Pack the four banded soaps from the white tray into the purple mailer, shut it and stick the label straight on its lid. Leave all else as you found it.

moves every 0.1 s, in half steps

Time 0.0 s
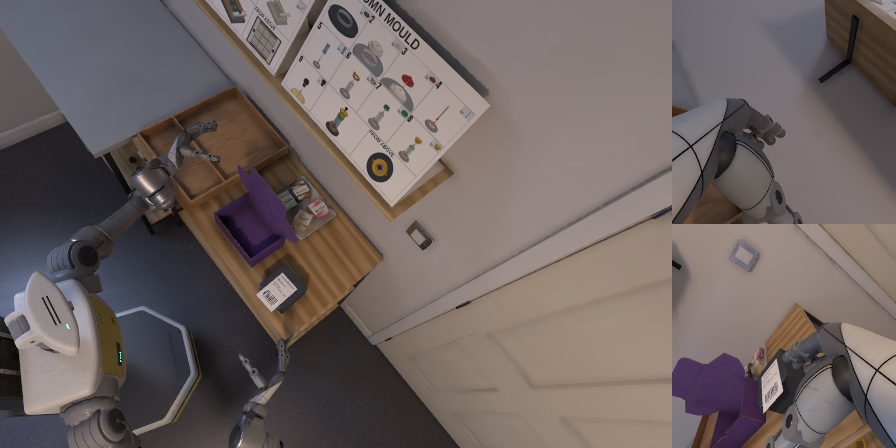C564 R504813283463508592590525534104t509490633i525612635m507613635r489613631e463857169 L454775435598496520521502402104t509510633i525388635m507387635r489387631e389860422

R498498500 L498498500
R498496500 L498496500
R498492500e502494502 L498492500e500494498
R498486500e502488502 L496486499e500488498
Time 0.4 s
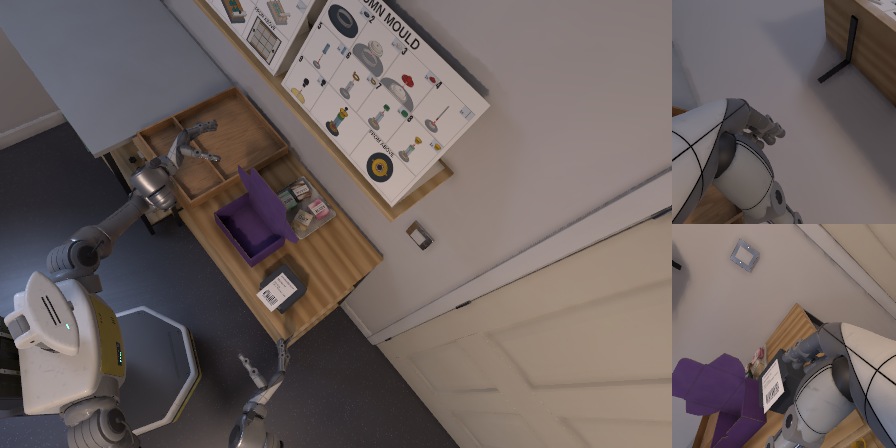C564 R504812283463508592590526534104t509490633i525612635m507613635r489613631e464856169 L455774435598496520521502402104t509510633i525388635m507387635r489387631e389859422

R498478500e500480502 L496478499e498482498
R498472500e502474502 L498472500e500474498
R498464500e502466502 L498464500e500468498
R498458500e502462502 L498458500e500462500
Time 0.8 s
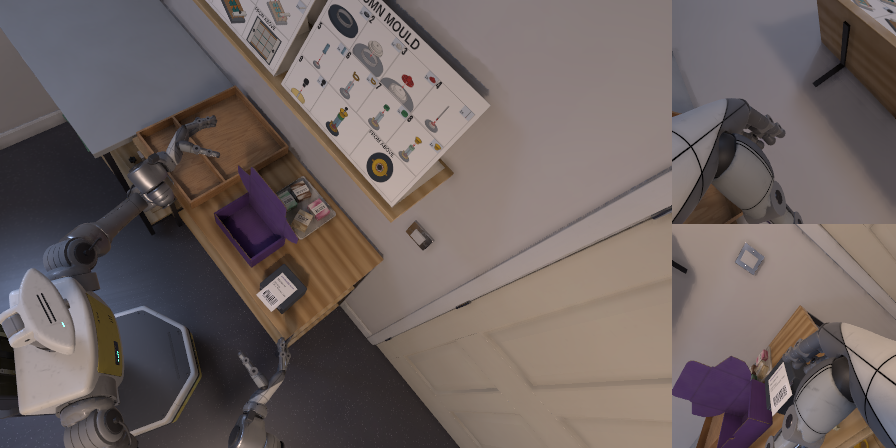C564 R504807283463508592590526534104t509490633i525612635m507613635r489613631e464851169 L454770435598496520521502402104t509510633i525388635m507387635r489387631e389854422

R498452500e502456502 L496452499e502454500
R496446499e504452501 L496446499e504450501
R498440500e506446501 L498442500e508444503
R498446498e504450501 L498448498e504450501
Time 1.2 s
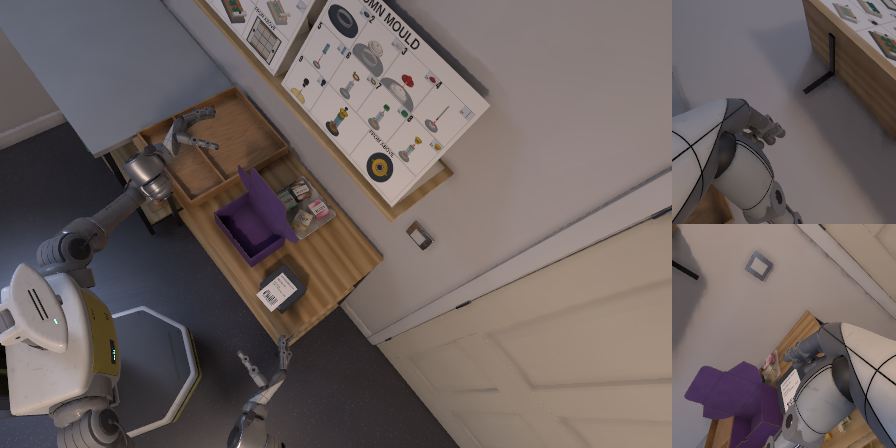C564 R504795283463508592590525534104t509490633i525612635m507613635r489613631e464841169 L454757435598497521521502402104t509510633i525388635m507387635r489387631e390843422

R498452498e502456502 L498452498e502454500
R498456500e502460502 L498454500e500458498
R498454500e502458502 L498452500e500458498
R498454500e500456502 L496454499e500458498
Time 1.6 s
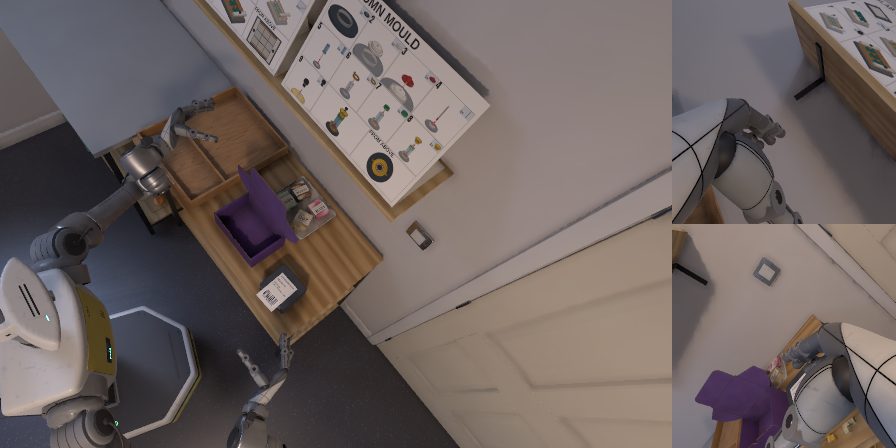C564 R504786283463508592590526534104t509490633i525612635m507613635r489613631e464831169 L454748435598496520521502402104t509510633i525388635m507387635r489387631e390834422

R496454499e502456502 L496454499e500458498
R496452499e502456502 L498452500e502456500
R498454500e502456502 L498454500e500458500
R498454500e502456502 L498454500e500456500
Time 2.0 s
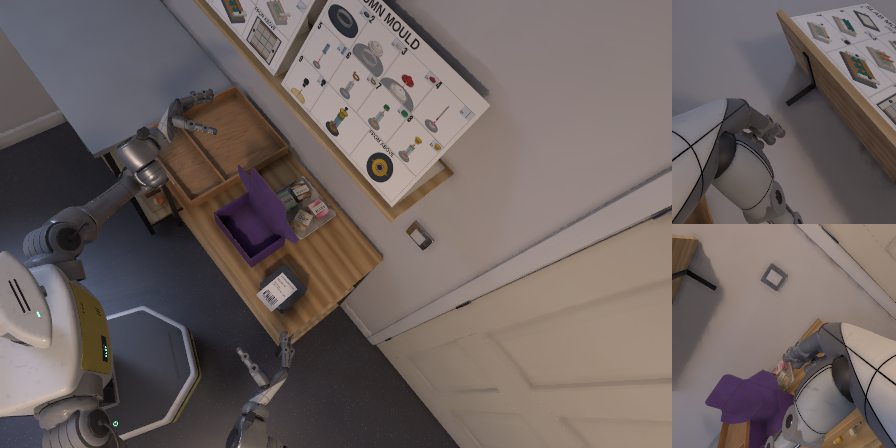C564 R504776283463508592590526534104t509490633i525612635m507613635r489613631e464822169 L454739435598497520521502402104t509510633i525388635m507387635r489387631e390825422

R498456500e502458502 L496456499e500458498
R498456500e502458502 L496456497e500458498
R498454500e502456502 L496454497e502456498
R498454500e502456502 L498454500e500456498
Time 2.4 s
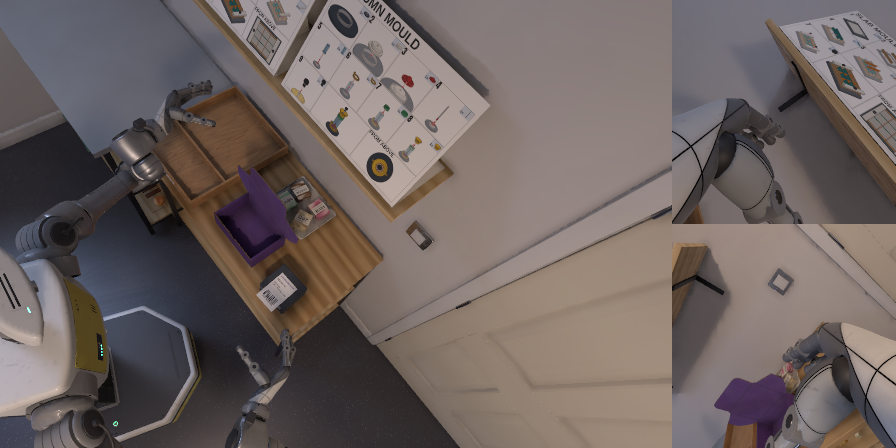C564 R504767283463508592590526534104t509490633i525612635m507613635r489613631e464813169 L454730434598496521521502402104t509510633i525388635m507387635r489387631e390816422

R496450499e502454502 L498450500e502454500
R496452499e502456502 L498452500e500456500
R498454500e502458502 L496454499e500458498
R498454500e502456502 L496454499e500458498
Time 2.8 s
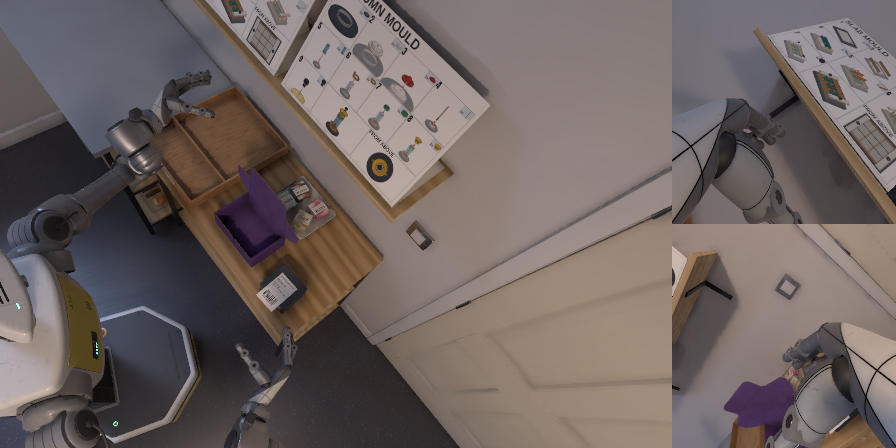C564 R504758283463508592590526534104t509490633i525612635m507613635r489613631e464804169 L454721435598496520521502402104t509510633i525388635m507387635r489387631e390806422

R498454500e502456502 L498454500e500456498
R496452497e502456502 L498452500e500456500
R498454498e502458502 L498454500e500458498
R498452500e502456502 L496452499e500456498
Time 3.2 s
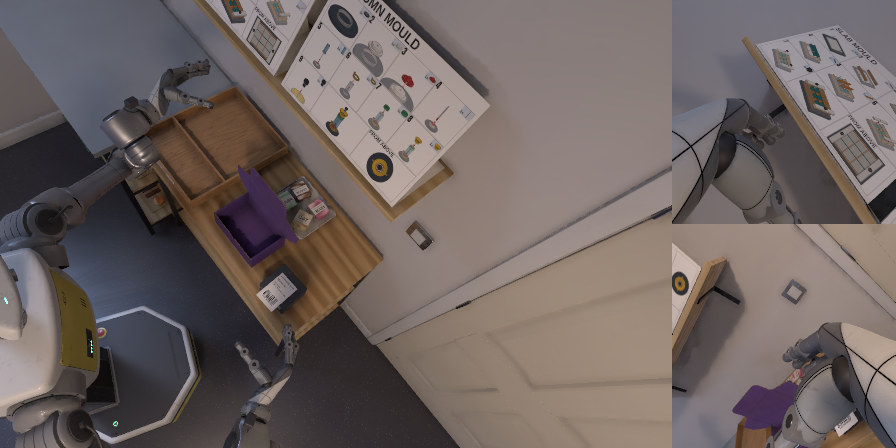C564 R504749283463508592590526534104t509490633i525612635m507613635r489613631e464794169 L454711435598496520521502402104t509510633i525388635m507387635r489387631e390797422

R498452500e502454502 L496452499e500456498
R496452499e502454502 L496452499e500454500
R496454499e502456502 L498454500e502456500
R498454500e504456503 L498454500e502456500
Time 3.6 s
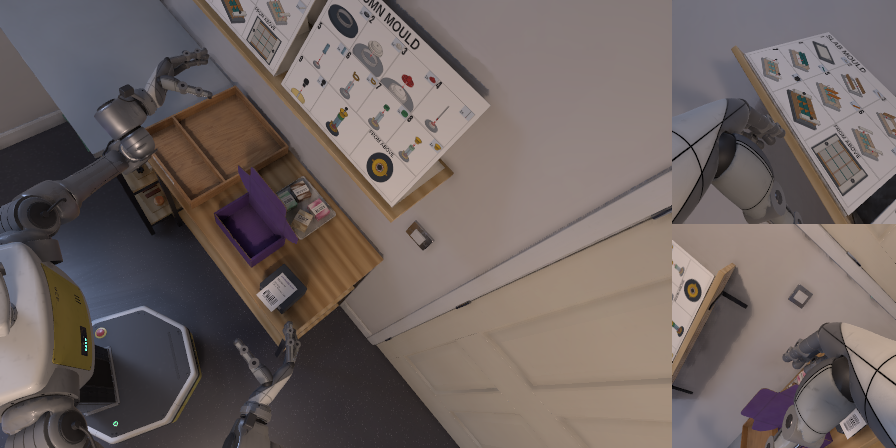C564 R504739283463508592590526534104t509490633i525612635m507613635r489613631e464785169 L454702435598497521521502402104t509510633i525388635m507387635r489387631e390788422

R498454500e504458503 L498454500e502458498
R498456500e502458502 L496456497e500458498
R496454499e502458502 L496454497e500458498
R496454499e502456502 L496454499e500458498
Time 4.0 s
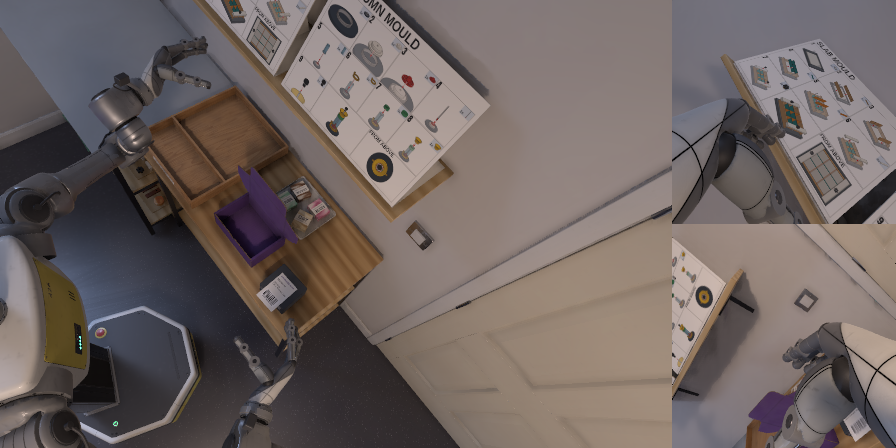C564 R504731283463508592590526534104t509490633i525612635m507613635r489613631e464776169 L454694435598496521521502402104t509510633i525388635m507387635r489387631e390779422

R496452499e504456503 L496452499e502456498
R498454500e504456503 L498454500e500458500
R498456500e502458502 L498456500e500458500
R498456500e502460502 L496456499e500460498
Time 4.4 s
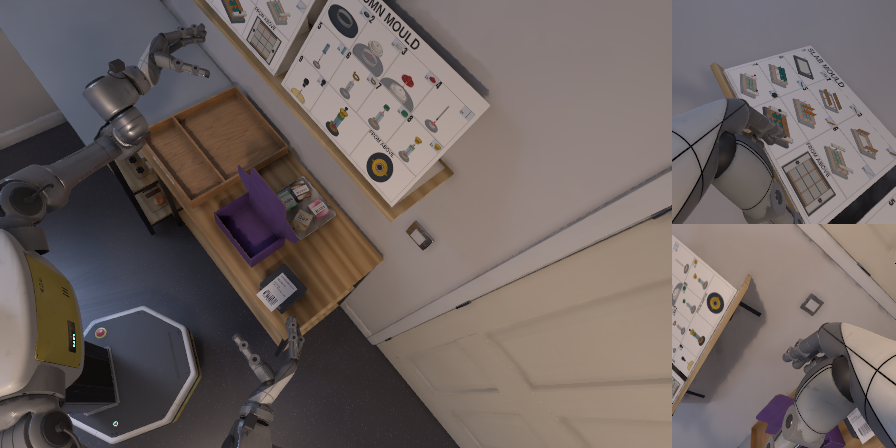C564 R504721283463508592590526534104t509490633i525612635m507613635r489613631e464767169 L455684435598497521521502402104t509510633i525388635m507387635r489387631e390769422

R498458500e501460504 L496458499e500460498
R496460497e499462504 L496462499e497464495
R496470497e495468503 L498470500e493472495
R496476499e497476504 L496476499e497478495
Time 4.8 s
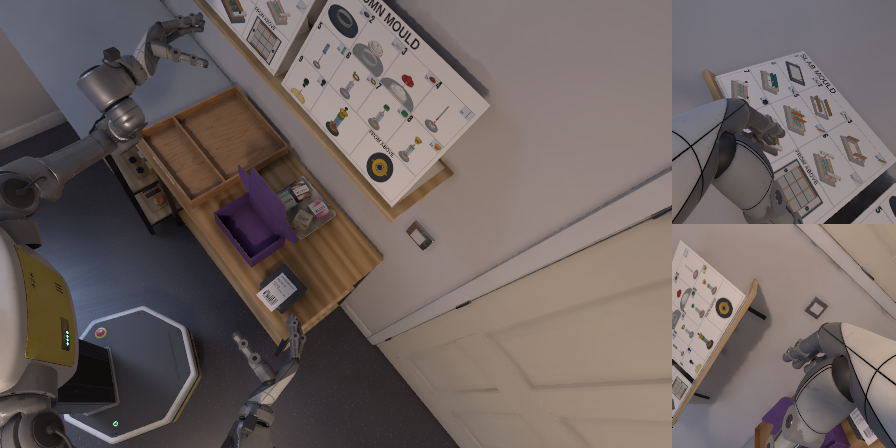C564 R504715283463508592590526534104t509490633i525612635m507613635r489613631e463759169 L454678435598496520521502402104t509510633i525388635m507387635r489387631e389762422

R498484500e501486504 L496484499e500486498
R498490500e504492503 L498490500e502492500
hold
hold
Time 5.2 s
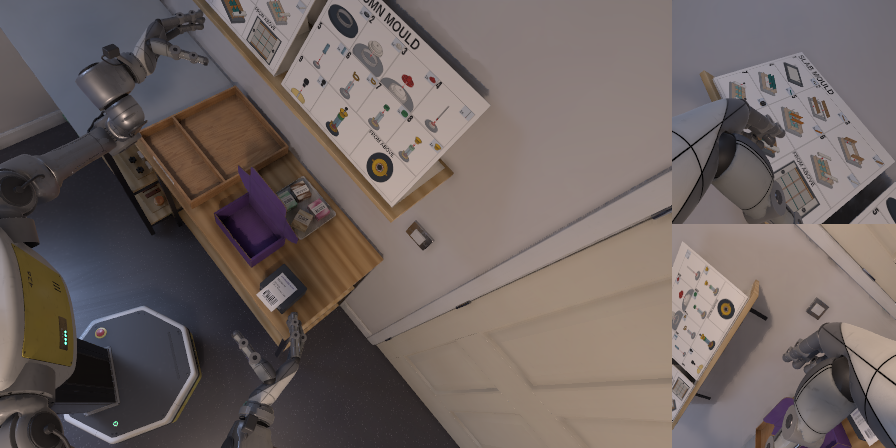C564 R504713283463508592590526534104t509490633i525612635m507613635r489613631e463757169 L455676435598497520521502402104t509510633i525388635m507387635r489387631e389760422

hold
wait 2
R493498503503500509500
R489500506507498521500e502496500
R482500509510496536500e499492494
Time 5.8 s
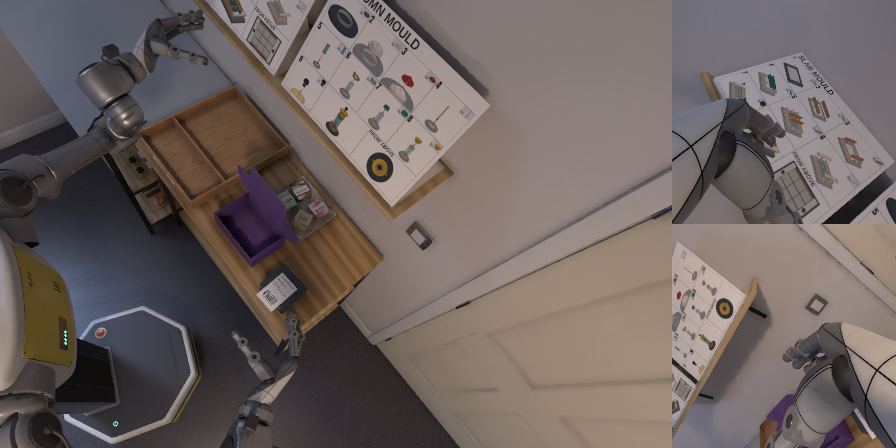C564 R503713283462503592588531535104t509490633i525612635m507613635r489613631e463757169 L455676435598496520521502402104t509510633i525388635m507387635r489387631e389760422

R478502513514496551500e498486489
R475504514515496567500e496484485
R477508514516496584500e496482485
R484514513518498598500e493480483
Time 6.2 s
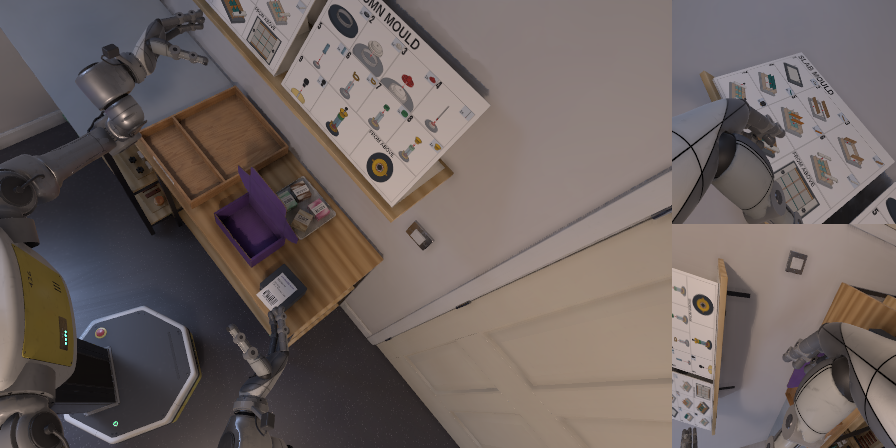C564 R499713286464477590565563542104t509490633i525612635m507613635r489613631e462753166 L454676435598496521521502402104t509510633i525388635m507387635r489387631e389760422

R492524511518502612500e491478480
R503538507514504626500e490472476
R512554504512508638500e490470476
R516570499508514647500e487472478
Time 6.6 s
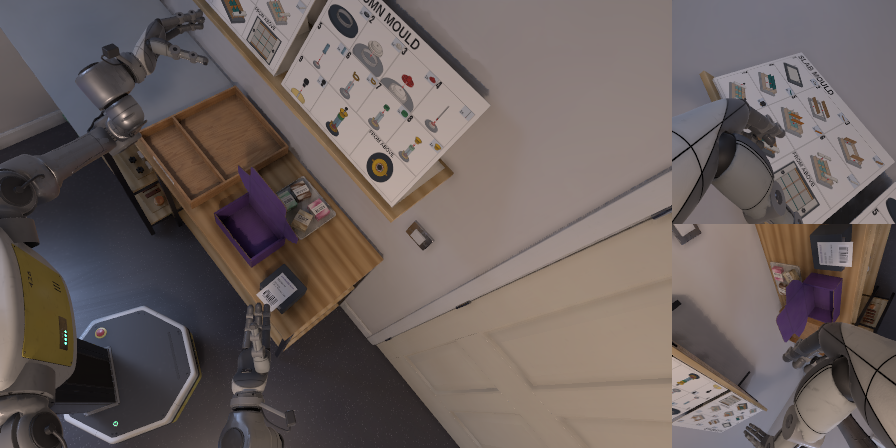C564 R500718288494452587507587548104t509490633i525612635m507613635r489613631e460748160 L455676435598496521521502402104t509510633i525388635m507387635r489387631e389760422

R522590491505520653500e486470475
R521608483500526658500
R518626475498532658500
R508636463496536656500
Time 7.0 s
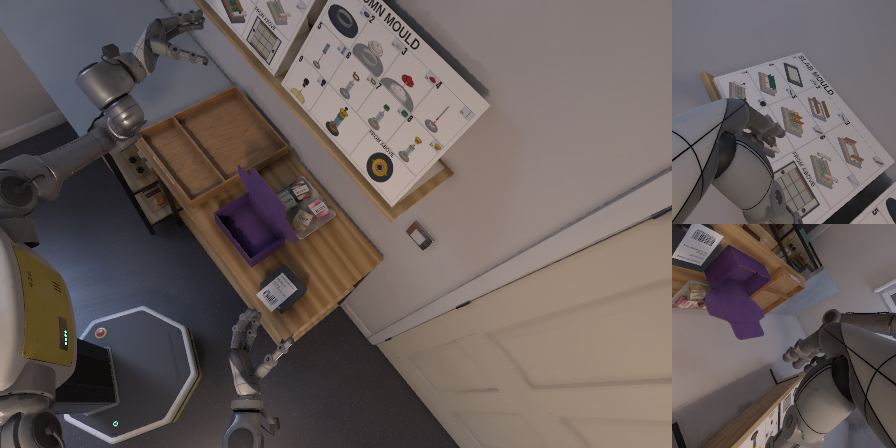C564 R508742285557486581428539558104t509490633i525612635m507613635r489613631e456741155 L454676435598496521521502402104t509510633i525388635m507387635r489387631e389760422

R500642453495542651500
R487642445494546645500
R475636441494550635500 L496498499
R468624438492550622500
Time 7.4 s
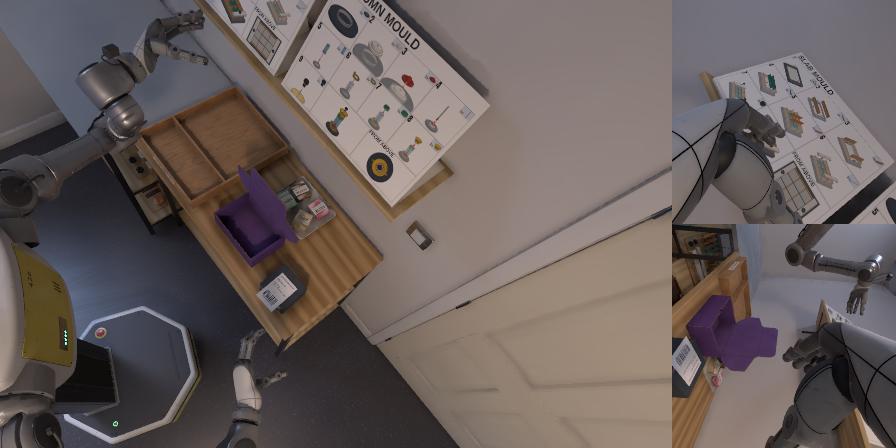C564 R508771275561548563441475577104t509490633i525612635m507613635r489613631e452735150 L455676435598496520521502402104t509510633i525388635m507387635r489387631e389760422

R464610437490550608500
R461594441490546594500
R462576447491542578500
R469558456492534560500
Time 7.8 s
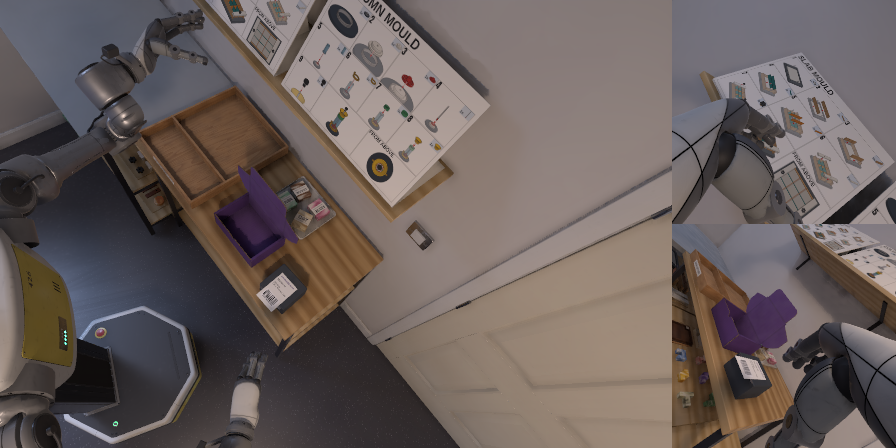C564 R499796261523588541504457590104t509490633i525612635m507613635r489613631e450728148 L454675435598496520521502402104t509510633i525388635m507387635r489387631e389760422

R475540467493524541500
R483522481496514524500
hold
hold
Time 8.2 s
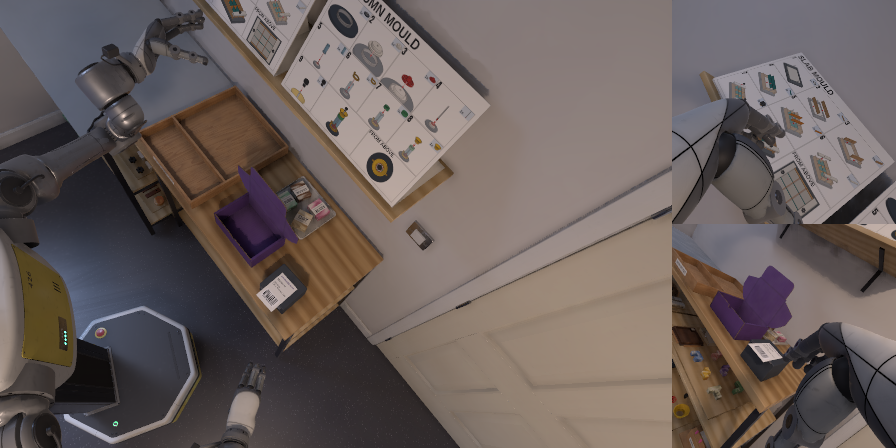C564 R495803256509593536523462590104t509490633i525612635m507613635r489613631e449726147 L454675435598496521521502402104t509510633i525388635m507387635r489387631e389760422

R498498500
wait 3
R496498499
R494496499
R496496499500502500500
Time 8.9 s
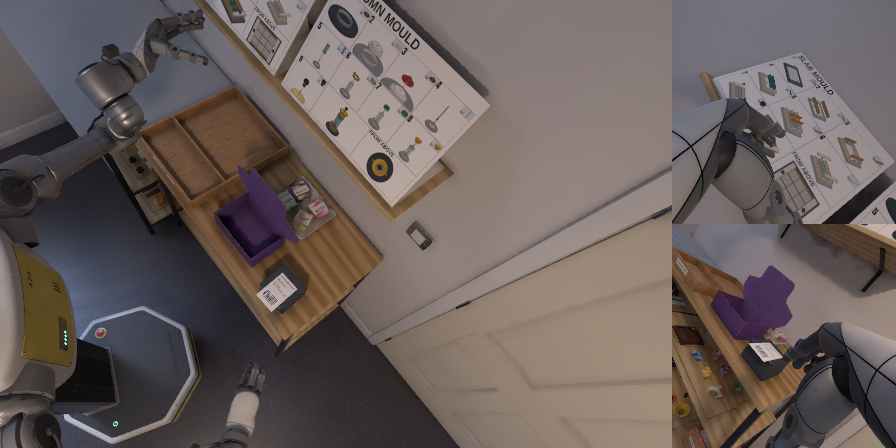C564 R494803256509593536523463590104t509490633i525612635m507613635r489613631e449726147 L455675435598496520521502402104t509510633i525388635m507387635r489387631e389760422

hold
R498498502
hold
L498498500502500500500
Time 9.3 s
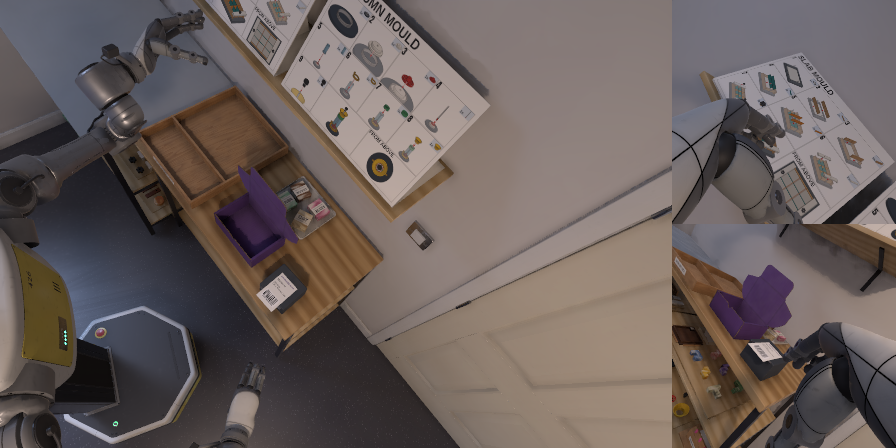C564 R495802256509593536524463590104t509490633i525612635m507613635r489613631e449726147 L454675435598496520521502402104t509510633i525388635m507387635r489387631e389760422

L505500493507502505500
L517502483520506513500
L534508467537514522500e459494515
L553522452551520533500e437490524
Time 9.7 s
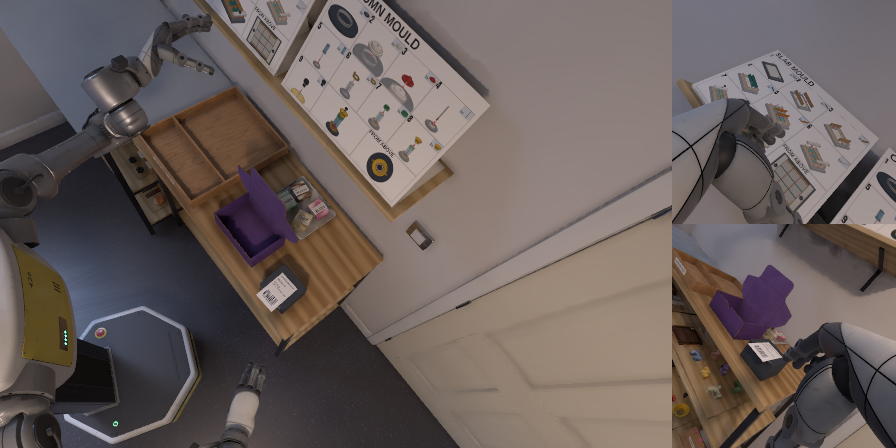C564 R495802256509593536523463590104t509490633i525612635m507613635r489613631e449726147 L460677430599505515513522403104t509510633i525388635m507387635r489387631e385759424

L565544438564528541500e423484526
L572572423575534549500e410476528
L572608411582544556500e400466528
L563646403585552561500e392454529
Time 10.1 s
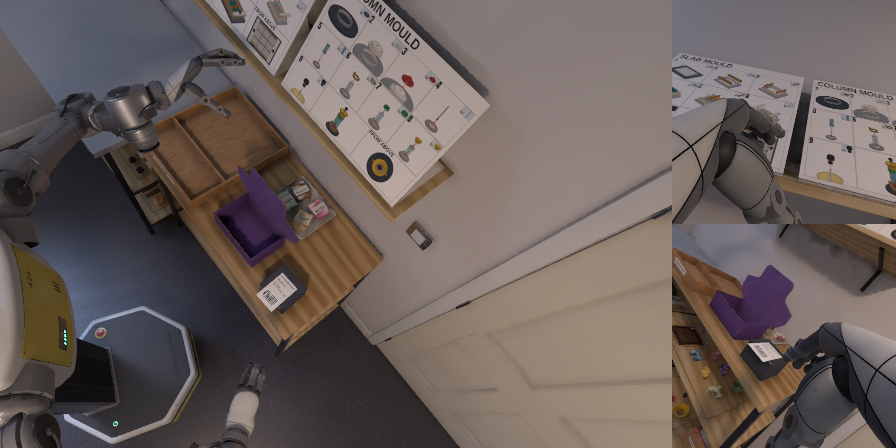C564 R495802256509593536523463590104t509490633i525612635m507613635r489613631e449726147 L475696413593538502475566429104t509510633i525388635m506387635r489387631e368754429

L541684401583560560500e389444524
L508710404577568559500e389432520
L470724412567572558500e398422515
L434724420554574552500e407410513
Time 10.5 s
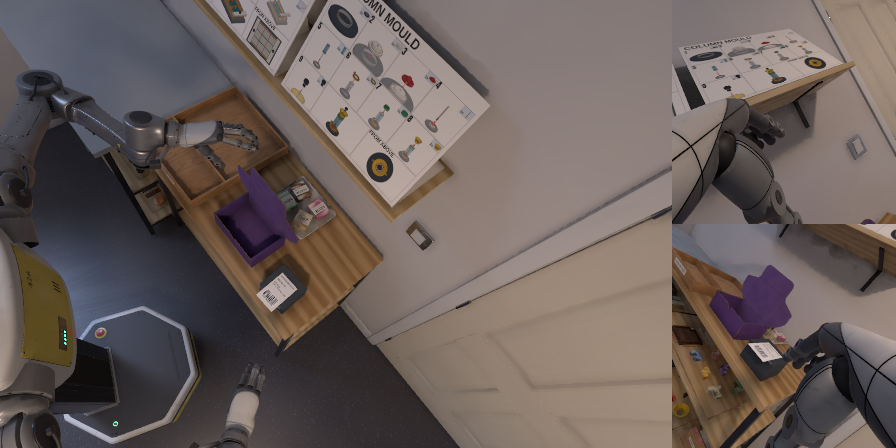C564 R494802256509593536523463590104t509490633i525612635m507613635r489613631e449726147 L475740394568573495427567490104t509510633i525388635m506387635r489387631e347742433

L404712431541574545500e419402509
L382686444530570541500e437404504
L372652454519562534500e451410500
L376618463508550526500
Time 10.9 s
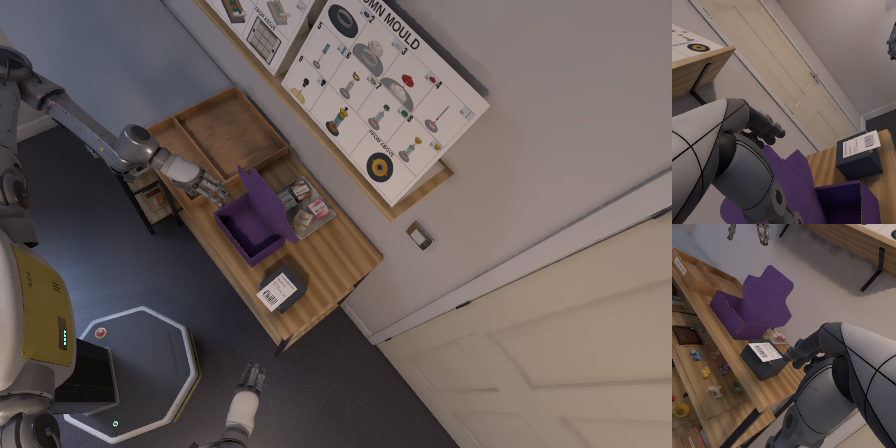C564 R494802256509593536523463590104t509490633i525612635m507613635r489613631e449726147 L451776383543589486419545538104t509510633i525388635m506387635r489387631e332726433

L391586472503540521500
L412558479499530516500
L441534488498520512500
L468516495
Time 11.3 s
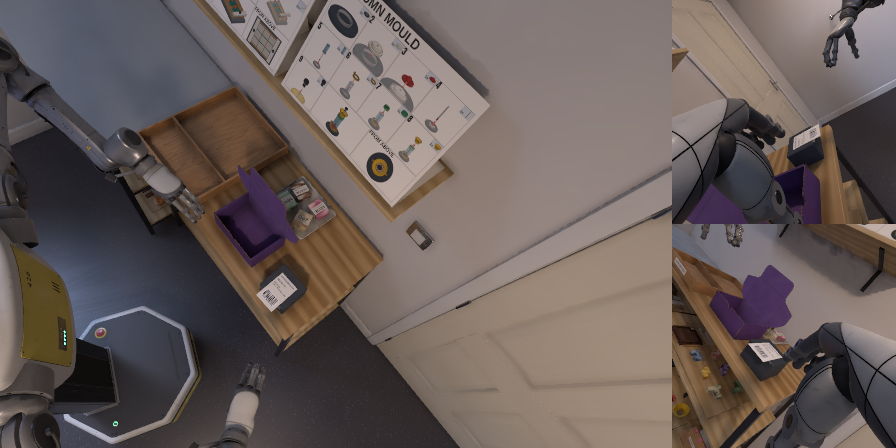C564 R494802256509593536523463590104t509490633i525612635m507613635r489613631e449726147 L436787379532593479423538552104t509510633i525388635m506387635r489387631e328715433

hold
hold
hold
hold
L496498497
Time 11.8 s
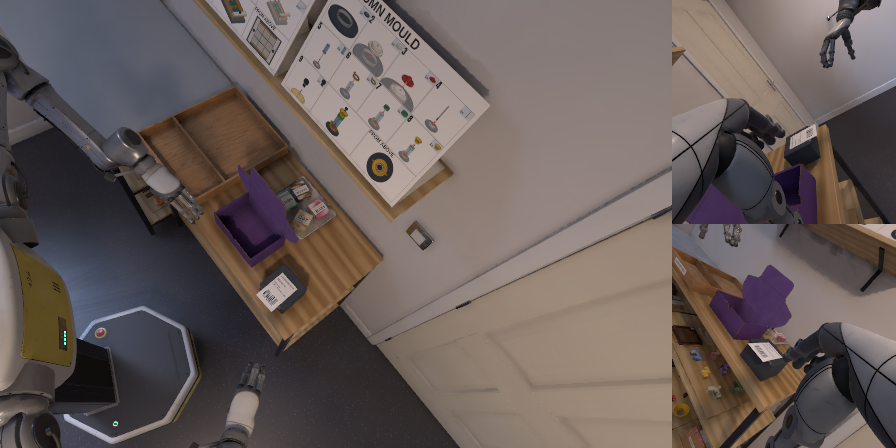C564 R494802256509593536523463590104t509490633i525612635m507613635r489613631e449726147 L435788379531593479423537552104t509510633i525388635m506387635r489387631e329714433

L494496497
hold
hold
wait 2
Rr500497500
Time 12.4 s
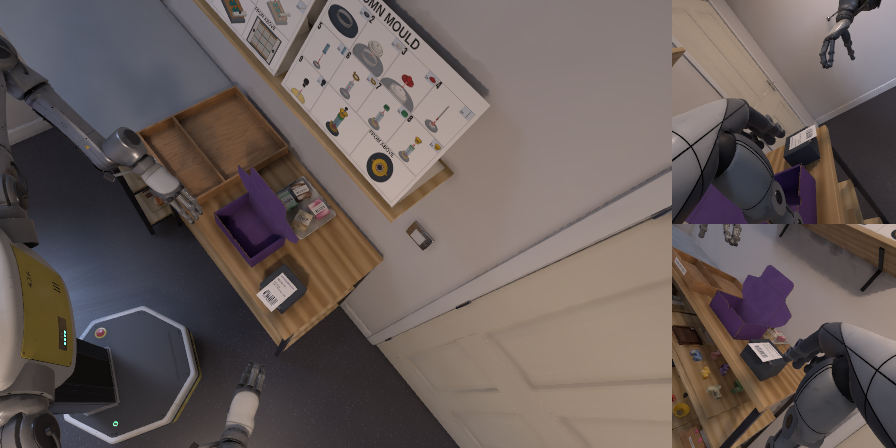C564 R494802256509593536523463590104t509490633i525612635m507613635r489613631e449726147 L435787378531593479423537552104t509510633i525388635m506387635r489387631e328713432

Rr499473500
Ri501500500r499442481
Rr500437454
Rr501461446
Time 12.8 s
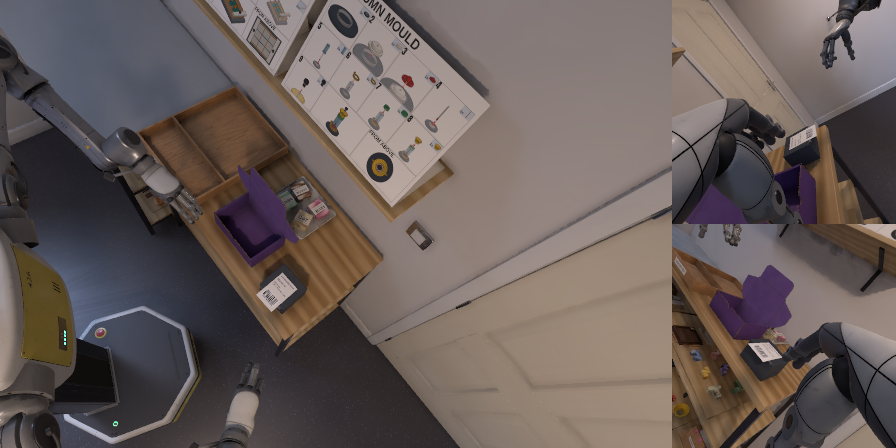C564 R494802256509593536523463590104t509490633i526612635m507613635r488548600e449726147 L435787378531593479423537552104t509510633i525388635m506387635r489387631e328713432

Rr502487463
hold
Rr501499493
Rr500500495
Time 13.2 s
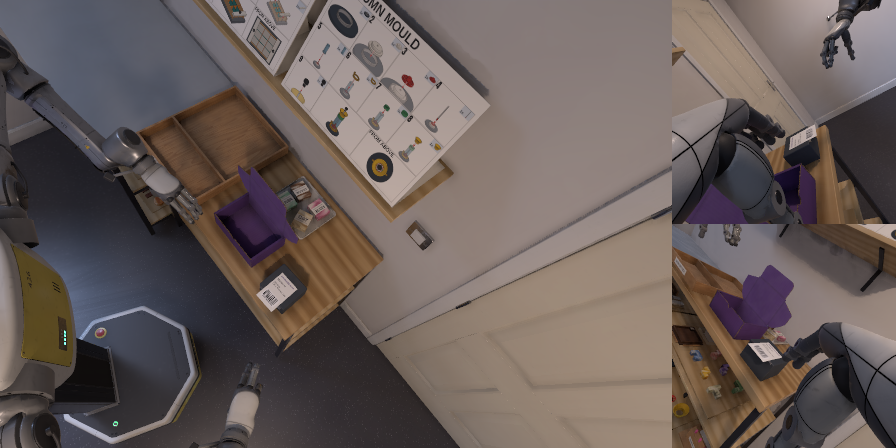C564 R494802256509593536523463590104t509490633i526612635m507613635r490543573e449726147 L435787378531593479423537552104t509510633i525388635m506387635r489387631e328713432

Lr500503500
Lr499526500
Li501500500r499558481
Lr500563454
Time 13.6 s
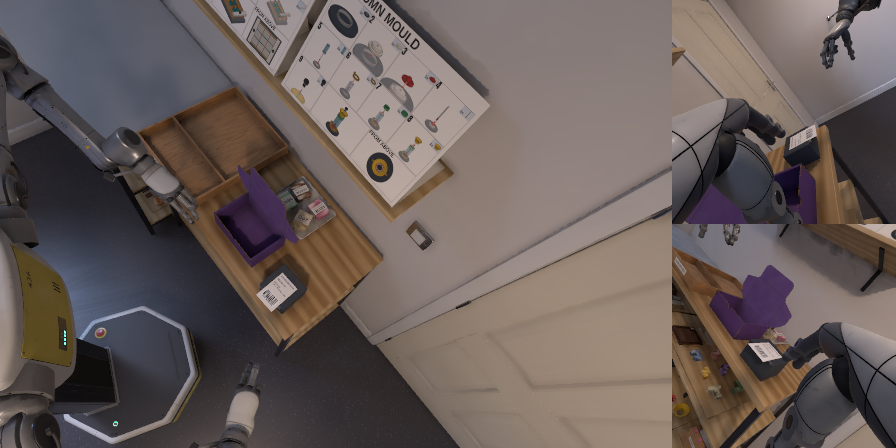C564 R494802256509593536523463590104t509490633i526612635m507613635r489543571e449726147 L435787378531593479423537552104t509510633i525388635m506387635r488416630e328713432

Lr501540446
Lr502514463
hold
Lr501500493
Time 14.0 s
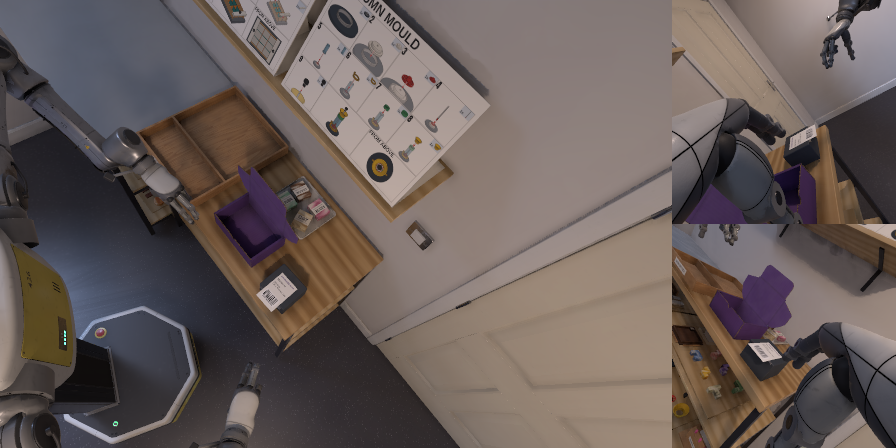C564 R494802256509593536523463590104t509490633i526612635m507613635r489543571e449726147 L435787378531593479423537552104t509510633i526388635m506387635r489458576e328713432

Lr500499495 B501500501
B507502507
B518505518
B531509531
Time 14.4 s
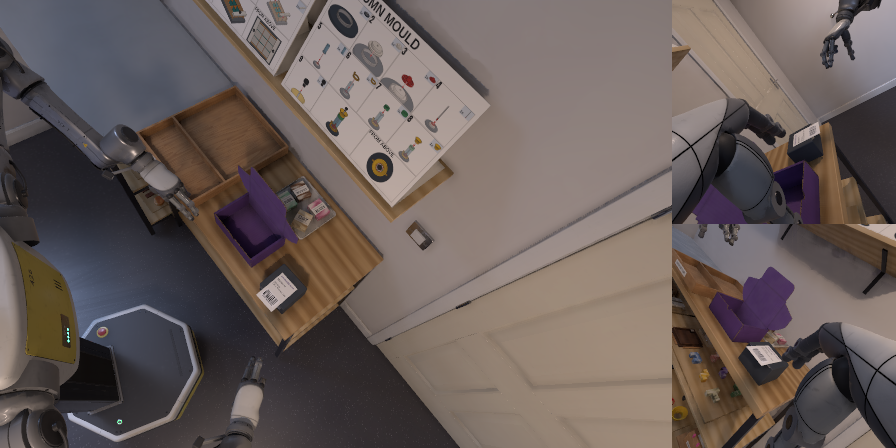C564 R498802262509593537520462590104t509490633i526612635m507613635r489543571e454727151 L434787382532593480422537550104t509510633i526388635m506387635r489457571e328713434

B542513542
B550516550
B555518555
B557518557
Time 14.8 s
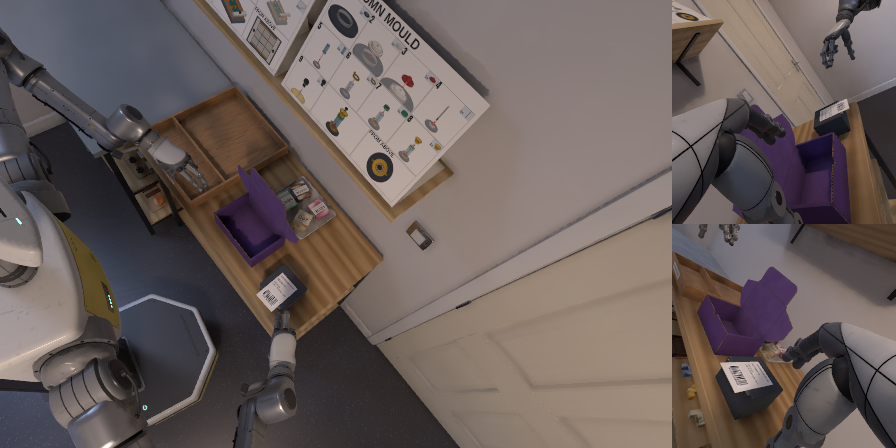C564 R517803297503593537507463592104t509490633i526612635m507613635r489543571e486727177 L437788407534593485415537538104t509510633i526388635m506387635r489457571e323713440

B555518557
B551516553
B544514545
B535511535
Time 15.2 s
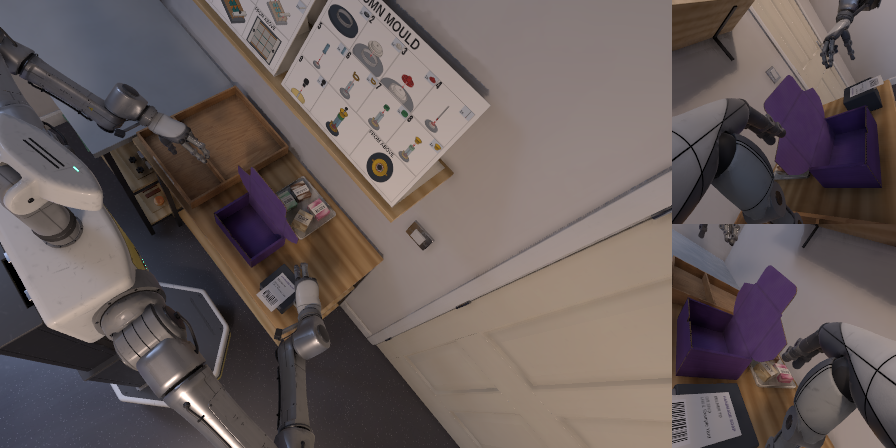C564 R529803332497593537494463593104t509490633i526612635m507613635r489543571e517726210 L434788429536593489411537525104t509510633i526388635m506387635r489457571e316713446

B523507523
hold
hold
hold
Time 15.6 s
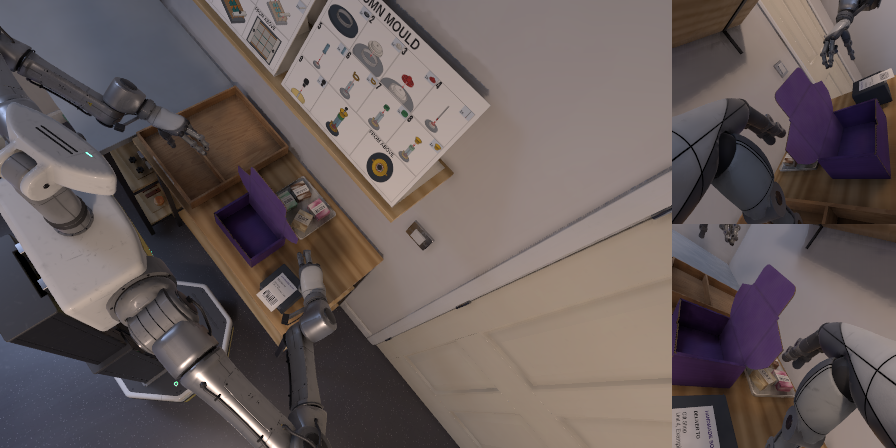C564 R530802338497593537491463592104t509490633i526612635m507613635r489543571e524726220 L433787433536593490410537523104t509510633i526388635m506387635r489457571e314713448

hold
hold
hold
hold
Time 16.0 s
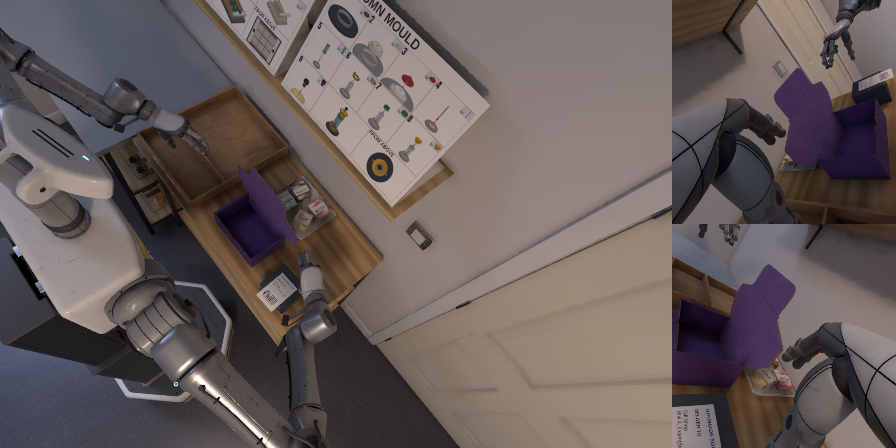C564 R531803339496593537492463592104t509490633i526612635m507613635r489543571e525726220 L433788433536593490410537523104t509510633i526388635m506387635r489457571e315714448

hold
hold
hold
hold
